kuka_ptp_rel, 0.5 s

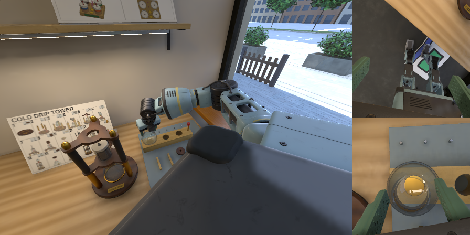R joints 95 56 -98 96 -114 67 -116, 543 -357 137, 33 -10 -94, -29 -96 0, 63. L joints 119 37 -64 114 119 -115 87, 329 159 468, 0 0 -100, 0 -100 0, 110. Torso joints 498. Base. Head -50 38. Camera 95 -66 635, 51 -60 -62, -77 -64 0

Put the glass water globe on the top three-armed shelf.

R: PTP_REL {A1 -0.01, A2 -0.01, A3 0.02, A4 -0.03, A5 0.05, A6 0.04, A7 -0.04}
R: GRIP(38.4)
